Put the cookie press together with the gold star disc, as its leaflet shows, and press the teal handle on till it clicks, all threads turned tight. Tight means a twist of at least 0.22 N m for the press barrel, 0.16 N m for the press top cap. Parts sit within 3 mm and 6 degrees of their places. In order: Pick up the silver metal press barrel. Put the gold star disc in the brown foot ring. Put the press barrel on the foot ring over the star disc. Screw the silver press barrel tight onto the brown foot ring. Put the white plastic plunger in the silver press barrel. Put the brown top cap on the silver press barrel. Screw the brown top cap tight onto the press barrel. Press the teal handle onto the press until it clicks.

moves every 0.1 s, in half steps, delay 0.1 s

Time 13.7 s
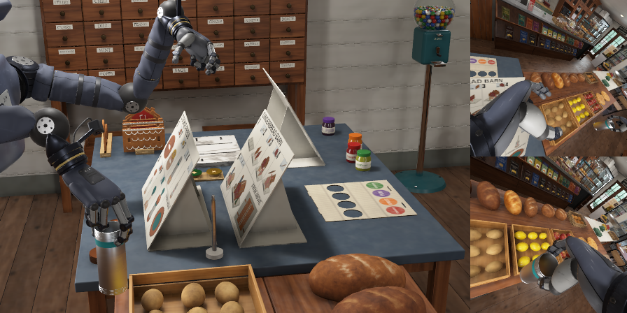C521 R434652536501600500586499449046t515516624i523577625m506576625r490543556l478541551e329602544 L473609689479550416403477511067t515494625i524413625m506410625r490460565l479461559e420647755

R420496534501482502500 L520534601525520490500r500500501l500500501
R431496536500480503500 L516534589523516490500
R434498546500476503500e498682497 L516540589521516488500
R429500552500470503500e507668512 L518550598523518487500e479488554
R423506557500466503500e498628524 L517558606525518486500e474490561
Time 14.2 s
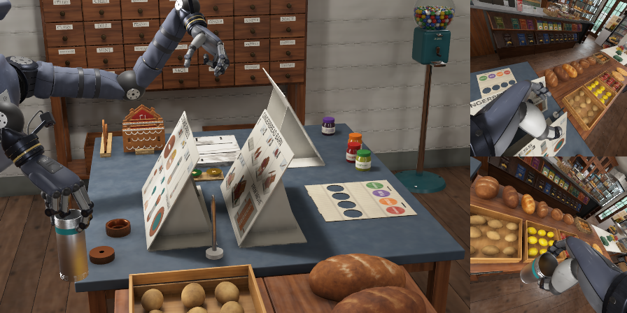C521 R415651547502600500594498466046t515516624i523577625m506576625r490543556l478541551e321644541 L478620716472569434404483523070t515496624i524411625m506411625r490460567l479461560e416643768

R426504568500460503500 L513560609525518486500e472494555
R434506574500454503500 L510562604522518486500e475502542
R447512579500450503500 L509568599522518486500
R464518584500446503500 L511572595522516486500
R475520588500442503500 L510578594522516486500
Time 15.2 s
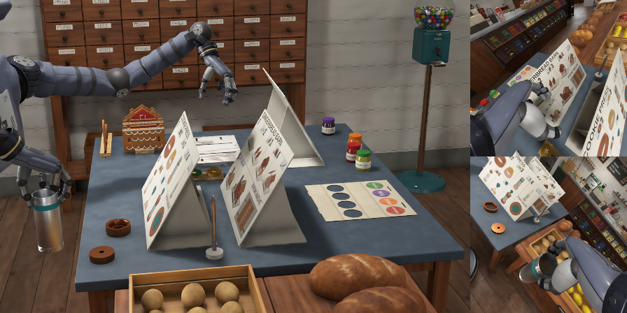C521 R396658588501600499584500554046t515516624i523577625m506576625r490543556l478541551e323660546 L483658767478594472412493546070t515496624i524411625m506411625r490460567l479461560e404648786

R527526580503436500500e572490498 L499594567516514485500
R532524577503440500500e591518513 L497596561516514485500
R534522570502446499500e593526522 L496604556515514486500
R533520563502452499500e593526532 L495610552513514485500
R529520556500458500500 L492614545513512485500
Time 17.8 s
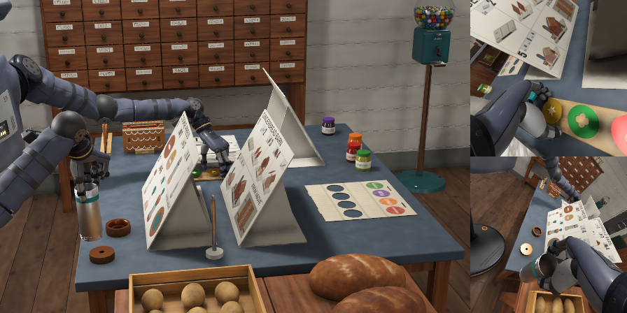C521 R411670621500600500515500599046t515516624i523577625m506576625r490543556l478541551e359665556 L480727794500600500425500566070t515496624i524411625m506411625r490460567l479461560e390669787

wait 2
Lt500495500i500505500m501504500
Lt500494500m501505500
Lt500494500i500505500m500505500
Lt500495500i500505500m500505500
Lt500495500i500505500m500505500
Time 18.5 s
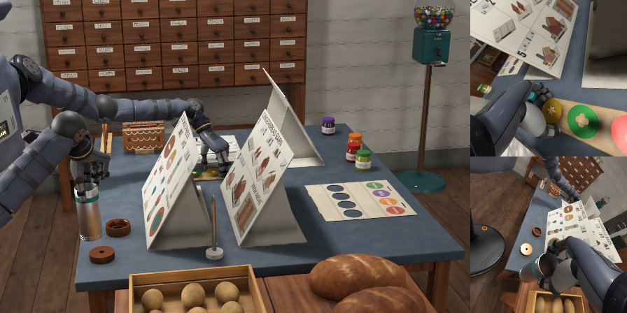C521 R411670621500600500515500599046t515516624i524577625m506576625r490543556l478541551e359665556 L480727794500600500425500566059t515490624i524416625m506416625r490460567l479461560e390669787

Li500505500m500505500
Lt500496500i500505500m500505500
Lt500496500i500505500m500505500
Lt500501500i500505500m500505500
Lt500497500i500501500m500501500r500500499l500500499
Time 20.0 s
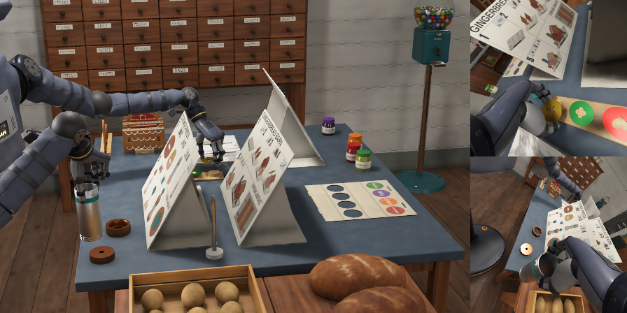C521 R411670621500600500515500599046t517516624i523578625m506576625r490543556l478541551e359665556 L472717801501600500426500567047t515485625i524423625m507423625r491460559l479460553e382667795

Rt501529493i499484497m500487496 L400472544498508501500
L394474524498510501500m500506499r499499499l500499498e399492546
L392476505498512501500e401510526
L392482485500514500500e400518514
L394486468498514501500t501487498r500499499e399518507
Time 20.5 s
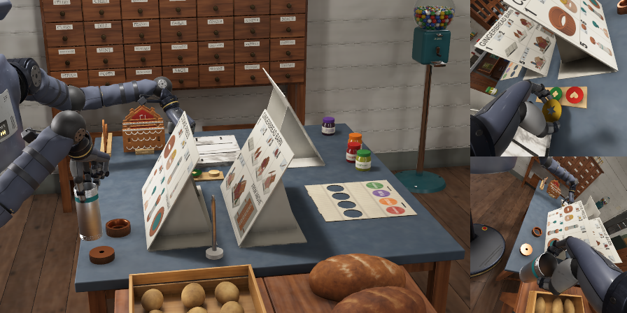C521 R411670621500600500515500599046t516516624i524577625m506576625r490543556l478541551e359665556 L445710805501600500433501574047t515485625i524423625m507423625r490459557l478459551e356667805

L397490449500512503500
L403494434500512503500
L412498419498514501500
L420502410498514501500
L431506402498512501500
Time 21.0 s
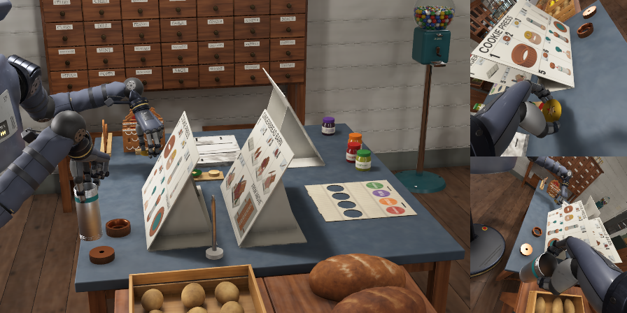C521 R411670621500600500515500599046t516516624i524577625m506576625r490543556l478541551e359665556 L423708789501600500442500581047t515485624i524423625m507423625r490458556l478459551e336673803

L439508395498510501500
L448508391498510501500
L458510388498510501500
L467512386498510501500
L474514386498510501500
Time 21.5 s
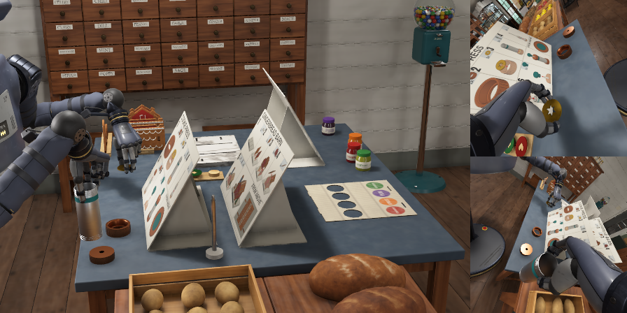C521 R411670621500600500515500599046t516516624i524577625m506576625r490543556l478541551e359665556 L408711758500600500451500587047t515485624i524423625m507423625r490458556l478459551e323679796

L484514381498510501500
L491514381500508500500
Rt500529493 L498516383499508498500e550538476
L505516382499508498500e559552462
L512518382499506498500e569558446
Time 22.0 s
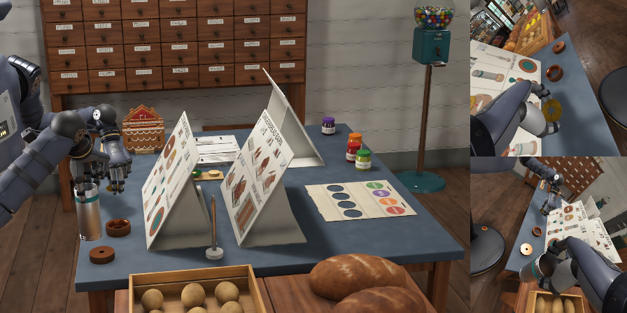C521 R411670621500600500515500599046t515516624i524577625m506576625r490543556l478541551e359665556 L405715730500600500458500591047t515485624i524423625m507423625r490458556l478459551e331684793

L519518381500506500500e572560434
L524518390498506501500e568556424
L526516404e559546426
L523514422499502498500e545534437
Rt503529493 L517510441499502498500e533524451
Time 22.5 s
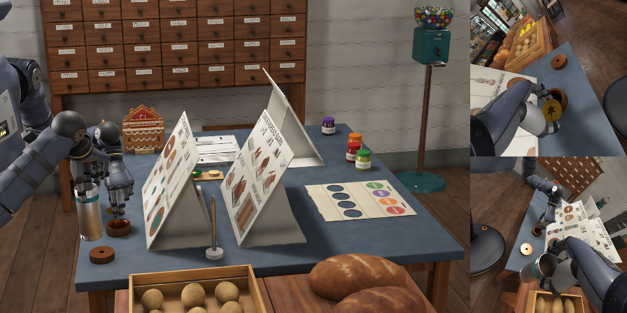C521 R411670621500600500515500599046t514516624i524577625m506576625r490543556l478541551e359665556 L411720699500600500462500592047t515485624i524423625m507423625r490458556l478459551e352700773

L512508463e519514470
L508508484e506506485
L502510496
L500510500
hold
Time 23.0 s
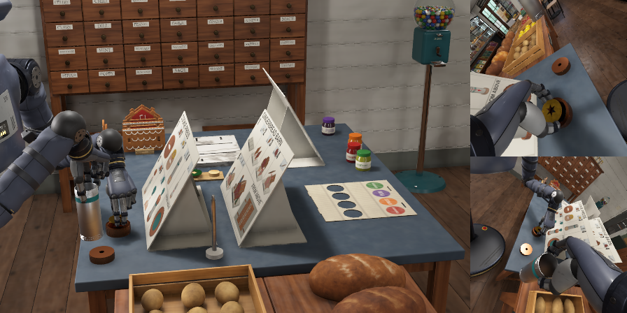C521 R411670621500600500515500599046t515516624i524577625m506576625r490543556l478541551e359665556 L413722694500600500462500593047t515485624i524423625m507423625r490458556l478459551e354702768

L500502500
hold
hold
L497504500
Rt504529493 L496506501
L497506500
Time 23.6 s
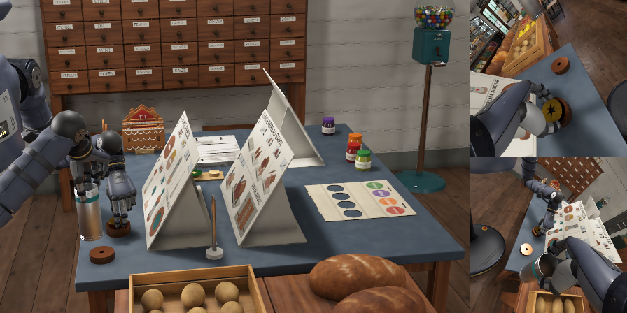C521 R411670621500600500515500599046t515516624i524577625m506576625r490543556l478541551e359665556 L413723694500600500462500593047t515485624i524423625m507423625r490458556l478459551e353702769

hold
hold
hold
L500500500500504500500t501494500i499503500m500503500
Lt499500500i500501500m500501500
Lt500502500i500498500m500499500
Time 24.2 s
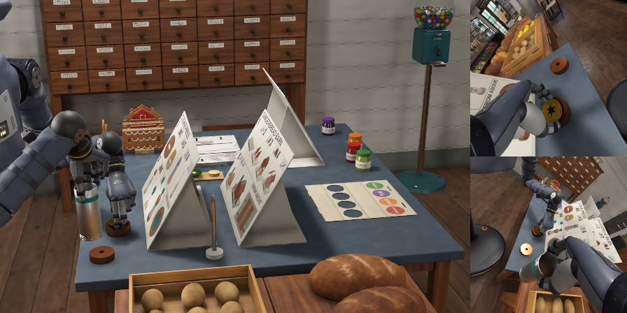C521 R411670621500600500515500599046t516516624i524577625m506576625r490543556l478541551e359665556 L413724694500600500464501593048t516485625i524423625m507423626r490458556l478459551e353702769

Lt500502500i500497500m500497500
Lt500503500i500496500m500495500
Lt500507500i500492500m500491500r500501502l500501501
L500498500i500492500m500490500r500503503l501503503
L500496500t500504500m500491500r500501506l500502505
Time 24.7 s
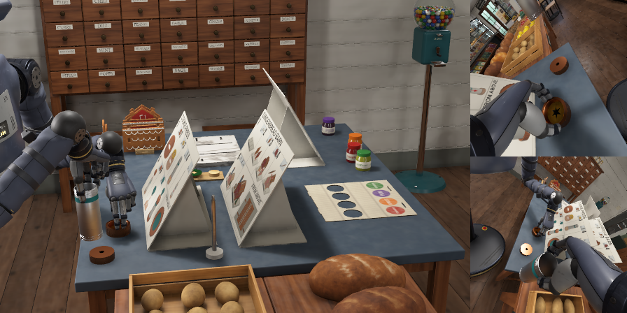C521 R411670621500600500515500599046t516516624i524577625m506576625r490543556l478541551e359665556 L413724694500600500464500593063t515493625i524415626m507414625r490459558l478460552e353702769

L500482500i500498500m500497500r500501504
L498470501498496501500m500501500r500500503l500500502
L498466504493484508500r500500502l500499503
L499472508487472515500r500500502
L496482518477456523500r500500502e455510487
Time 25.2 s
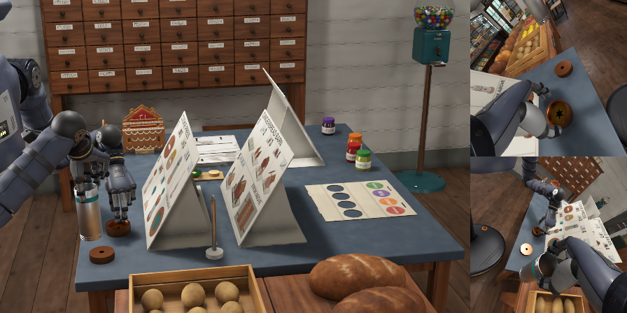C521 R411670621500600500515500599046t516516624i524577625m506576625r490543556l478541551e359665556 L412717695495600494454503589066t515494625i524413626m507412625r490460563l478460558e353703768

L492490526468442527500r500500502l501500501e421512486
L489498534459436529500r500500502e391508483
L485502537456434524500e369500475
L483504536452434517500l500501501e353490457
L480508536452432510500e347476447
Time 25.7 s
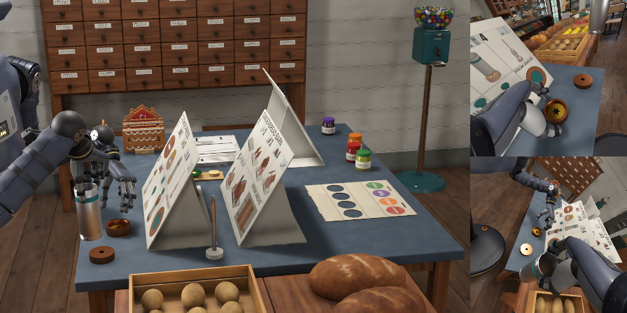C521 R411670621500600500515500599046t516516624i524577625m506576625r490543556l478541551e359665556 L409715701488587452412514546066t515494625i524413626m507412625r490460566l479460559e324703762

Rt501529493 L480512533451434502500e353454470
L482512526452436497500e376438500
L486512518459444493500e406440510
L492514509468454492500e436454506
L498514494481472492500e472478499
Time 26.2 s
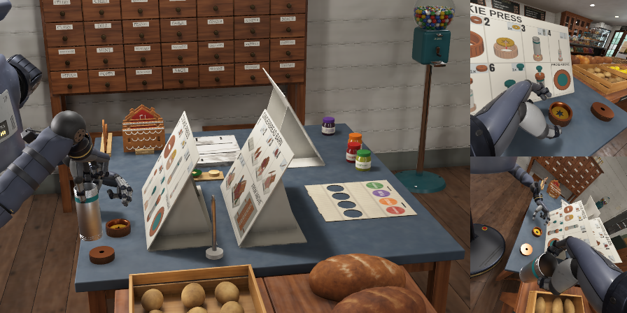C521 R410670621500600500515500599046t515516624i524577625m506576625r490543556l478541551e359665556 L407717707521563425403522491066t515494625i524413626m507412625r490460566l478461559e297692759

L503514485492486496500e494498495
L504508489e502504493
L502504496499500498500e503502498
Le501500502
hold
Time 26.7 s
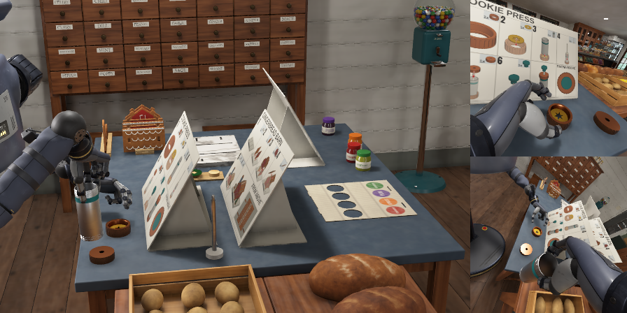C521 R411670621500600500515500599046t515516624i524577625m506576625r490543556l478541551e359665556 L407719705530557424405524481066t515494625i524413626m507412625r490460566l478461559e294690759

hold
Lt500502500i499497500m500499500r500500501
Lt500508500i499491500m499494500r500502512l501501504
Lt500514500i498486500m498488501r498488541l501499526
Lt500516498i498488499m498484500r497454554l497476546
Lm498487499r496436542l492442540
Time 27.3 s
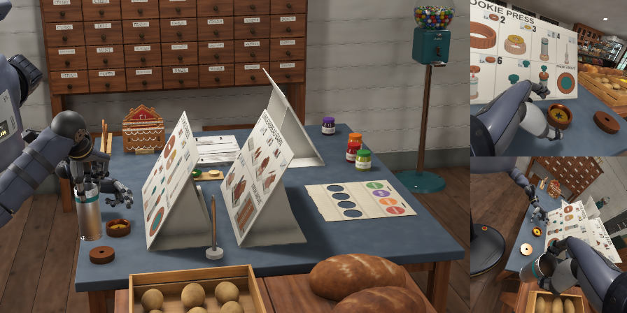C521 R411670621500600500515500599046t515516624i524577625m506576625r490543556l478541551e359665556 L407719705530558424405524481087t515505625i523401626m505404626r489459593l480464575e294690759

Li499495499r499445516l492437518
Lr501475500l497460499
Lm500499500r501489498l500483494
Ll500494497
hold
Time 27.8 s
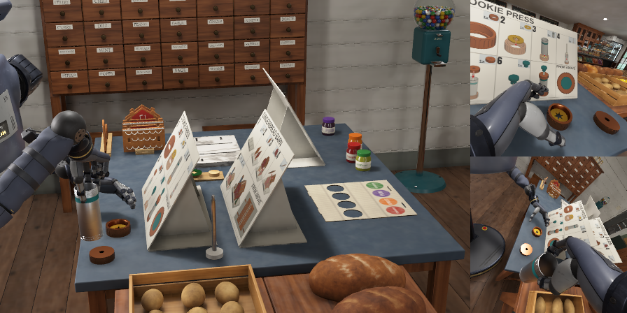C521 R411670621500600500515500599046t515516624i524577625m506576625r490543556l478541551e359665556 L407719705530558424405524481096t515512623i521394624m504393625r488395622l472398604e294690759

hold
hold
hold
hold
hold
hold
hold
hold
hold
Rt503529493
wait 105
Rt501529493
hold
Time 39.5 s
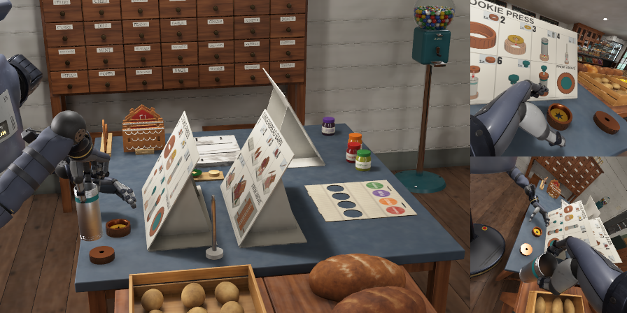C521 R411670621500600500515500599046t516516624i524577625m506576625r490543556l478541551e359665556 L407719705530558424405524481096t515512623i521394624m504393625r488393622l472396602e294690759

hold
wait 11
Rt503529494i498483497
hold
hold
hold
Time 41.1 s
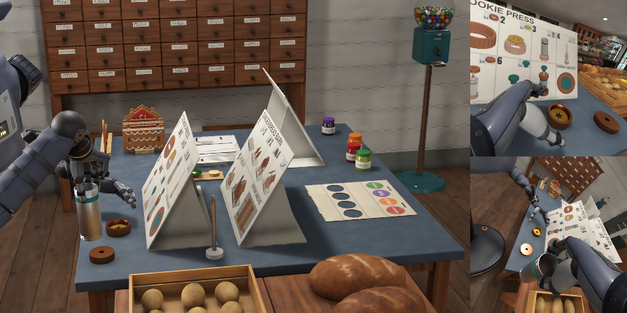C521 R411670621500600500515500599046t515516624i524577625m506576625r490543556l478541551e359665556 L407719705530558424405524481096t515512623i521394624m504393625r488393622l472396602e294690759

hold
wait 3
R499500518500490500500 Lt500491501i500509501m500506500r500505500l500503502
R501502540500480500500 L500500497
R503506566500462500500 L504508489t500492501r500505500l500503502e509506498
R503508586500446500500 L510518480i500502500m500506500r500505500l501504502e516512498
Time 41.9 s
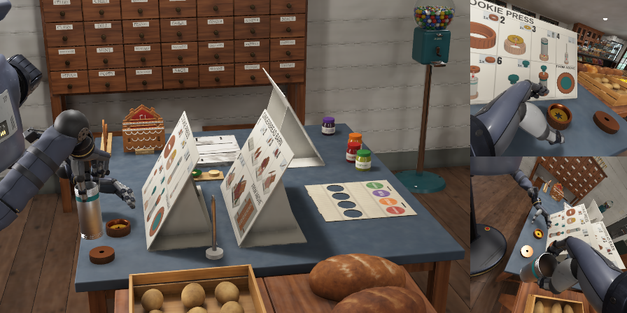C521 R410670624500600500508500600046t515516625i524577625m506575625r490543556l478541551e363666558 L407719704530558424405524481090t515505624i521402625m504398625r488397622l472398604e294690758

R503510602500430500500e594490569 L514524472r500505500l501504502e519518495
R503512609500420500500t504530493e600462567 L514524469e520518490
R503514609499416498500e599448575 L509522470e518518484
R504514606500412500500e596440588 L509520473e512516480
R504518603500412500500e589428595 L507518477e510514477
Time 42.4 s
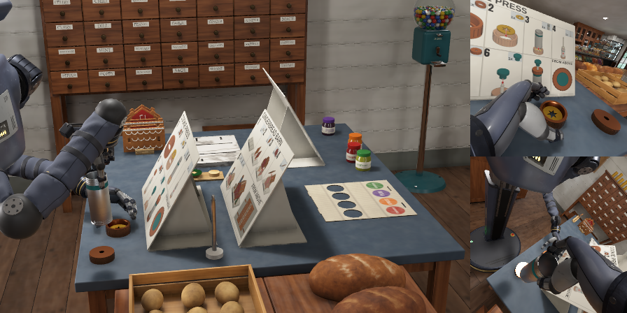C521 R412673651500600500446500584046t516516625i524577625m506575625r490543556l478541551e387661576 L410725697530557424405524481084t515502624i521404625m504404625r488403622l473402606e299694756

R505520600500412500500e579420605 L508514481e510510480
R504524596500412500500e567416615 L504508489e506506488
R503528592502412499500e553416626 Le502502496
R503534586502414499500e537424636
R503540579500416500500e520442639 Lt498501500
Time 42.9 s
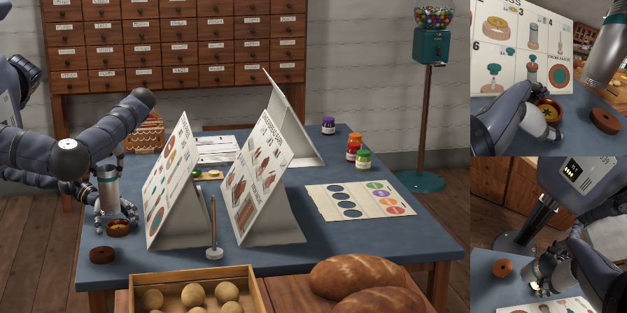C521 R413680677500600500402500518046t516516625i524577625m506575625r490543556l478541551e407640606 L412728693530557424405524481083t516502624i521404625m504404625r488403622l473403606e300696752

R503544563500424500500t501530492e504476623
R501544547502436499500e495504595
R501536530502454499500 Lt497502500
R498528517502470499500
R499520508502486499500 Lt497502500
